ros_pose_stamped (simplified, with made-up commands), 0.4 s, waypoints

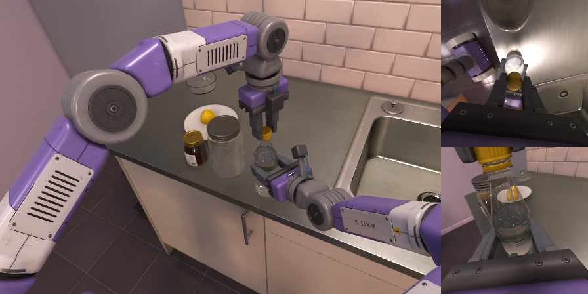R 560 -53 1012, 61 73 -30, 76 -64 0, 56. L 563 -49 1128, 0 0 -100, 81 -59 0, 30. Camera 59 -196 1594, 64 34 -69, 36 -93 -12
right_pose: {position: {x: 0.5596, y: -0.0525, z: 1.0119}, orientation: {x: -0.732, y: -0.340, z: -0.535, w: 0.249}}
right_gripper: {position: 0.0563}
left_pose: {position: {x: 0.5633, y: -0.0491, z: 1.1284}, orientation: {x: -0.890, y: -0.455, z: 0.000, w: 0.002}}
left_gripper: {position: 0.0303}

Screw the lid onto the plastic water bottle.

right_pose: {position: {x: 0.5597, y: -0.0519, z: 1.0113}, orientation: {x: -0.732, y: -0.342, z: -0.533, w: 0.251}}
right_gripper: {position: 0.0533}
left_pose: {position: {x: 0.5633, y: -0.0501, z: 1.1242}, orientation: {x: -0.966, y: -0.259, z: 0.001, w: 0.000}}
left_gripper: {position: 0.0246}
